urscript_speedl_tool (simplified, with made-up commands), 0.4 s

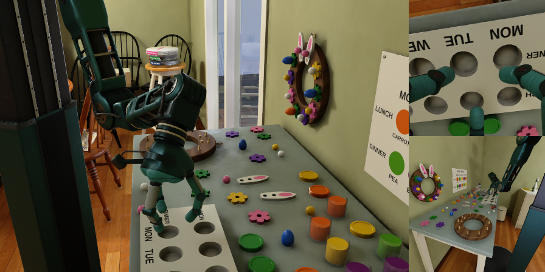R -76 421 638, 0 100 0, 49 0 87, 58, tips 0 -37 152, 32 19 153, -32 19 153. Base. Camera 521, -1 37 93, 100 2 0

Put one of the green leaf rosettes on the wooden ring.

speedl(in_tool([0.011, 0.034, 0.004, 0.00, 0.00, -0.09]), a=5)
rq_move(147)
set_thumb([0.000, -0.011, -0.008])
set_index([0.009, 0.003, -0.008])
set_middle([-0.009, 0.003, -0.008])
set_base([0.000, 0.000, -0.004])
